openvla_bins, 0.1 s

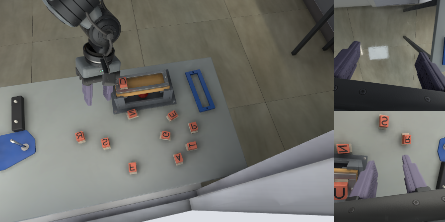R -189 -39 631, -23 68 69, -79 28 -54, 44. L 486 -129 523, -11 53 84, -99 -8 -8, 94. Base. Camera 1536, 5 -39 -92

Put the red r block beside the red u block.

126 131 127 124 136 139 119 128 128 128 128 128 128 255 128 128 128
